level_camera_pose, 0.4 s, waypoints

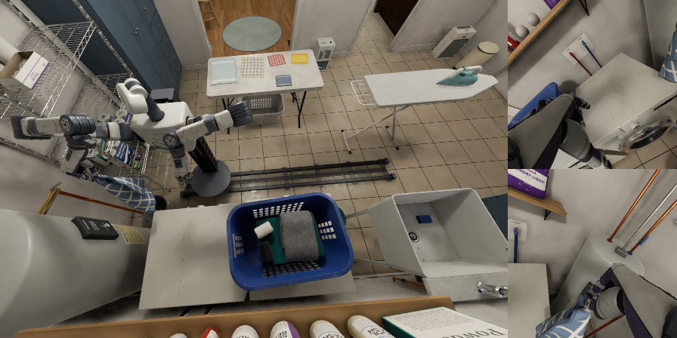R -689 629 246, 2 96 -26, -59 -20 -78, 0, tips 16 36 125, 17 52 126, 6 45 63, -10 43 56, -22 42 51. L -393 823 326, 0 100 -1, -7 1 100, 72, tips 15 12 123, 15 -106 123, 6 -44 74, -10 -40 67, -21 -39 60. Base. Camera 2010, -3 92 40, 100 4 0
R328657311502596474441480422000t500500500i500500500m500500500r500500500l500500500 L402706332500600499493501600072t500500500i500500500m500500500r500500500l500500500 B500500500

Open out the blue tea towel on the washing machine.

Rt503532485i506469483l501499501 Ll501500501
